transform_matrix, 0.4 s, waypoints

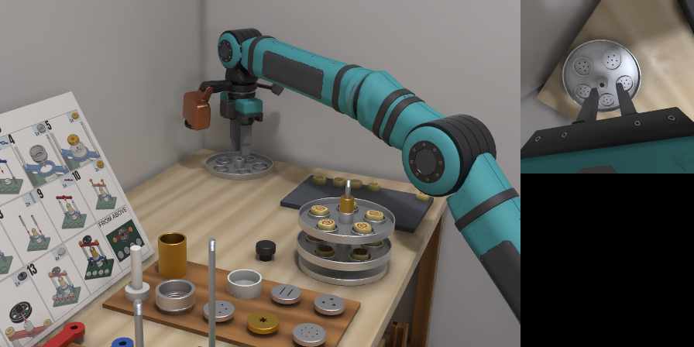R 722 -722 52, 0 0 -100, -57 82 0, 32. Camera 623 743 536, 3 -94 -35, -100 -4 2
matrix: -0.821 -0.570 -0.002 0.722 -0.570 0.821 0.004 -0.722 0.000 0.004 -1.000 0.052; gripper: 0.032

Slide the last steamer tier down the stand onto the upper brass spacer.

matrix: -0.815 -0.580 -0.004 0.725 -0.580 0.815 -0.001 -0.733 0.003 0.002 -1.000 0.045
